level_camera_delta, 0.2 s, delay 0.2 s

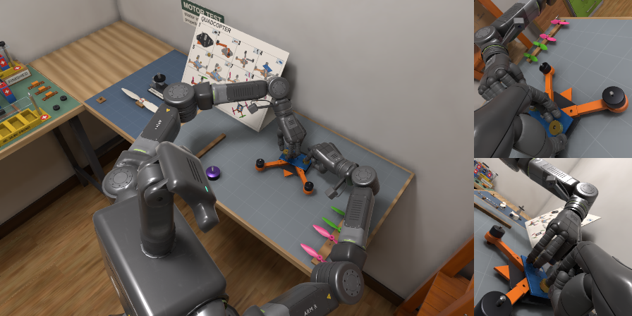R 233 889 755, -34 79 50, -46 -61 65, 0, tips 21 44 80, 17 51 125, 6 43 74, -10 40 66, -22 39 60. L 164 893 797, 0 100 0, -52 0 85, 24, tips 17 -26 124, 24 -65 125, 7 -65 124, -10 -42 59, -22 -41 54. Base. Camera 935, 0 76 65, 100 0 0

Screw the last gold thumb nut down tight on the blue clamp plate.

R499515502498500499500t500500500i500500499m500500500r500500500l500499500 L502502501499411499499t500499500i500500500m499499500r500500500l501501501 B500500500
